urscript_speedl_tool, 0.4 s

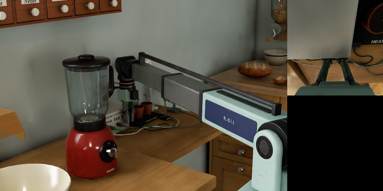R -75 613 1813, 1 100 -1, 63 0 78, 12. Camera 645, -1 27 96, 100 2 0

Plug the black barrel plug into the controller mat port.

speedl(in_tool([-0.008, -0.001, 0.000, 0.00, 0.00, 0.00]), a=5)
rq_move(255)
